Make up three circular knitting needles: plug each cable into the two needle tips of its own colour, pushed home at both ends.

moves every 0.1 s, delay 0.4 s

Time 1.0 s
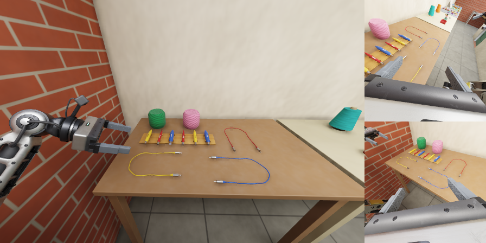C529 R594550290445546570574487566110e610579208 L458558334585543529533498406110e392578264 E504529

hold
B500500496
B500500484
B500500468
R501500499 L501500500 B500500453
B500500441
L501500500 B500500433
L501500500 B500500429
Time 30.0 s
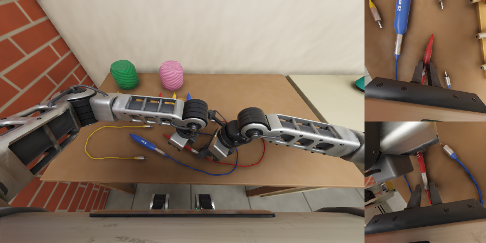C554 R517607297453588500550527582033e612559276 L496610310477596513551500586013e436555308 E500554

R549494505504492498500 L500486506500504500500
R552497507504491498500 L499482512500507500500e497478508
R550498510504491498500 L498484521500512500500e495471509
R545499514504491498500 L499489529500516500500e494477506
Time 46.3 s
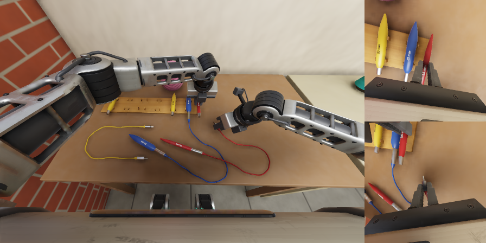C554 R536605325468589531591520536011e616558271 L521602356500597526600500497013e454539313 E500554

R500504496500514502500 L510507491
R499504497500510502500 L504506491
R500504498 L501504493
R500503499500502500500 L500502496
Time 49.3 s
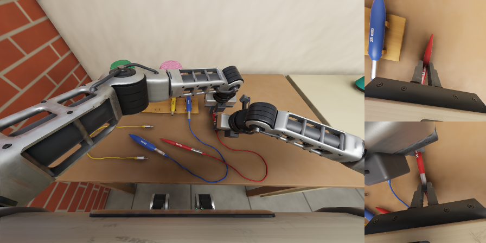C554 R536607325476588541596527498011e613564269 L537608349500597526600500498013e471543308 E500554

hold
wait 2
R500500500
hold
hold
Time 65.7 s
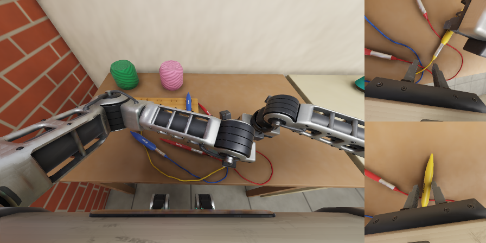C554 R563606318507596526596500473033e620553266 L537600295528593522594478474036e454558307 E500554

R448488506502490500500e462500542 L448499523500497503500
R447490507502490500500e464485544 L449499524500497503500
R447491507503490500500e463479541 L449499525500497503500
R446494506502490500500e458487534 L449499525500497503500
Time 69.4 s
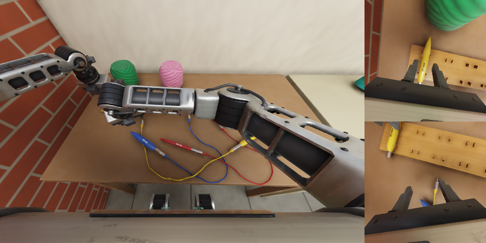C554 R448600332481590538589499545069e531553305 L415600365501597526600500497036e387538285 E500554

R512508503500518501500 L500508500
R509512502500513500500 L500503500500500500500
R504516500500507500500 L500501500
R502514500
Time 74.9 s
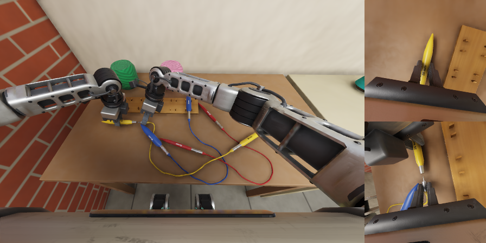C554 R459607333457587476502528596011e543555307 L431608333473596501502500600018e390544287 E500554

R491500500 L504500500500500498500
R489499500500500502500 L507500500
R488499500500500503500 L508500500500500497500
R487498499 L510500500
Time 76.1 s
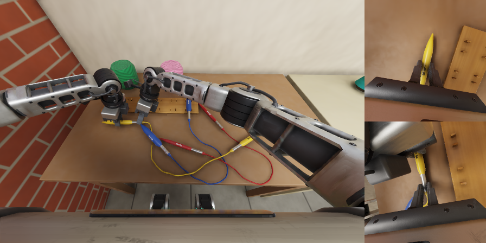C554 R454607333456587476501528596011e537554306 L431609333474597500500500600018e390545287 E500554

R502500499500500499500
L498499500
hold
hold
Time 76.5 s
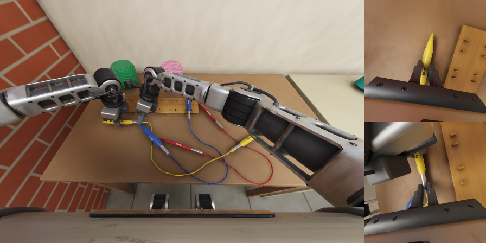C554 R454607333456587476502528596011e538554306 L431608333474597501502500600018e390545287 E500554

R500500500500500500500
hold
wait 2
R500500500
hold
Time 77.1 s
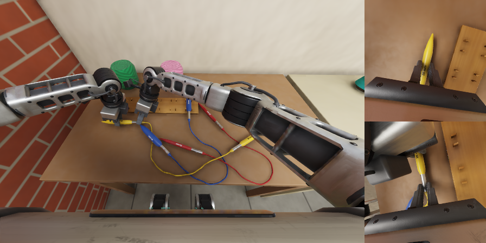C554 R453607333456587476502528596011e538554306 L430608333474597501502500600018e390545287 E500554

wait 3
R501500500500500500511 L499503500
L499506500
L500505500
L501502500500500500514
hold
hold
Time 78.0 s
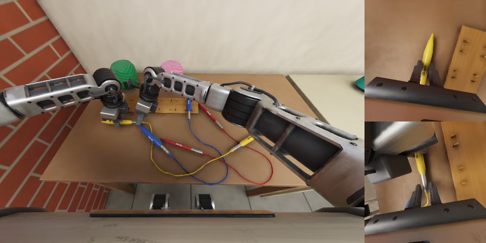C554 R453607333456587476502527596022e538554306 L430609333474596501502500600018e390545287 E500554

hold
hold
R502498500 L500497500
R506494500500500499514 L500492500500500500504
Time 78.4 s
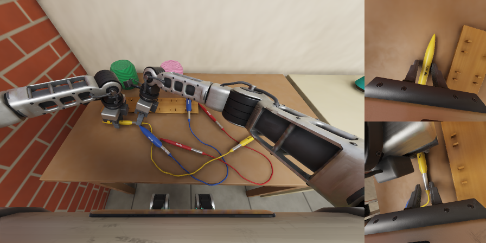C554 R454607333456587476502528596022e538554306 L430609333473596501502500600032e390545287 E500554

R510484498 L497479498
R513473496 L494468495
R513466492 L489463490
R510466488 L486465487
R506476489 L488476489
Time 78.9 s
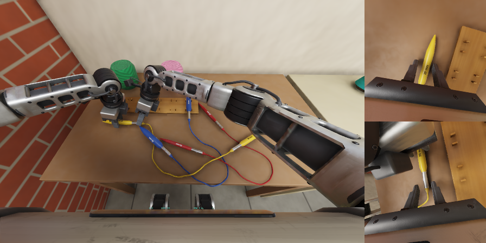C554 R455605332457587476502527596036e539553307 L430607333473596501502500600036e390545287 E500554

R503488494 L492488493
R501496498 L497496497
hold
hold
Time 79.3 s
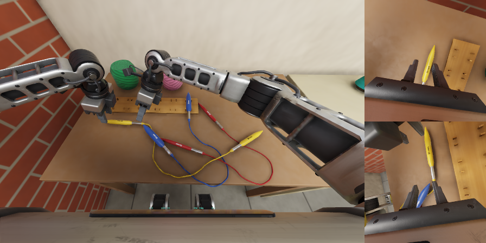C554 R460591329457587477502527596036e548549310 L425592329473596501502500600036e385539283 E500554

hold
hold
hold
hold
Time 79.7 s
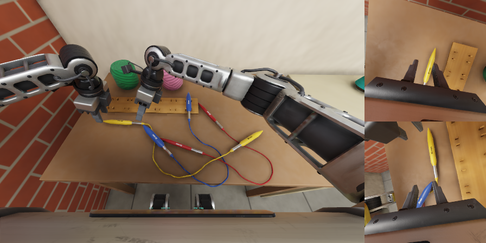C554 R460590328457587476503527596036e549548311 L424590327473596501502500600036e383537281 E500554

hold
hold
hold
hold
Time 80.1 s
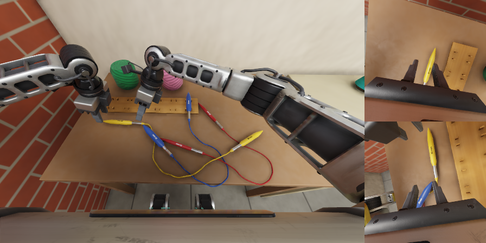C554 R460590328457587476502528596036e549548310 L424590328473596501502500600036e383537281 E500554

hold
hold
hold
hold
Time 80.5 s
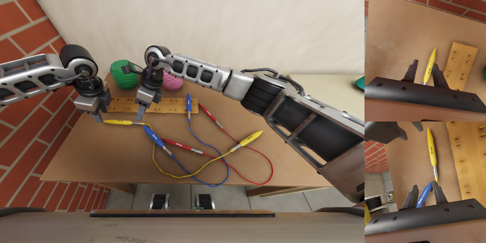C554 R460590328457587476502528596036e549548310 L424590328473596501502500600036e383537281 E500554

done
